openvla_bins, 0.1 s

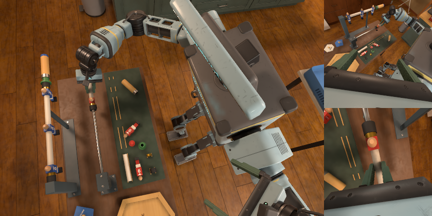R -356 -89 1009, -20 62 76, -93 12 -35, 20. L 152 187 501, -61 -25 75, 62 -74 27, 110. Base. Camera 1075, 9 -36 -93

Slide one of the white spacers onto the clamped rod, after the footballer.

129 131 127 128 128 128 78 128 128 128 128 128 128 255 128 128 128
